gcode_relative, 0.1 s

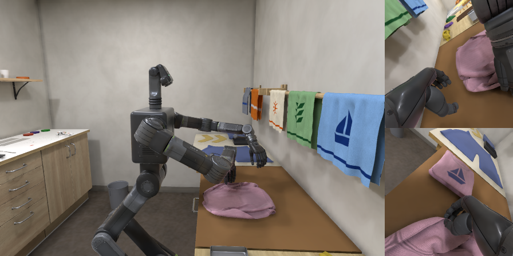R 378 164 821, -2 -17 -99, 8 98 -17, 0, tips 16 44 122, 22 58 125, 4 57 124, -13 54 122, -28 56 109. L 555 198 924, 3 -8 -100, -34 94 -9, 51, tips 15 -14 124, 21 -80 126, 4 -80 125, -12 -81 122, -28 -83 109. Base. Camera 253 -1152 1390, -6 98 -18, 100 6 -1

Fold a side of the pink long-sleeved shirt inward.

T1 G91 G1 X0.0 Y-1.3 Z6.9 A0.9 B-0.1 C0.0 S0.0
T2 G91 G1 X0.0 Y0.0 Z0.0 A0.0 B0.0 C0.0 S51.2
